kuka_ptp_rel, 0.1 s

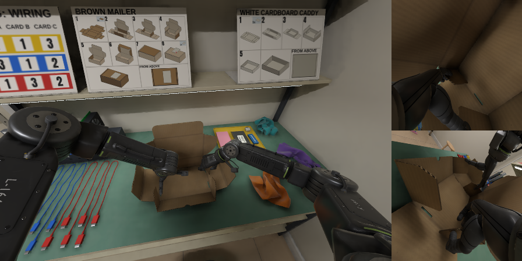R joints 49 45 -67 95 84 -51 -58, 502 -125 45, 21 0 -98, 0 100 0, 16, tips 14 20 91, 14 59 92, 5 37 65, -9 34 53, -18 33 50. L joints 101 14 -133 105 69 -72 97, 455 105 70, -29 34 -89, -96 -14 26, 81, tips 13 29 92, 20 -107 93, 1 -107 94, -11 -108 90, -25 -102 74. Torso joints 750. Base. Head -8 40. Camera 136 -13 629, 75 -11 -65, -14 -99 0

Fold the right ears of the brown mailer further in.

R: PTP_REL {A1 0.26, A2 1.19, A3 0.28, A4 2.64, A5 -0.51, A6 -0.53, A7 1.98}
R: GRIP(15.5)
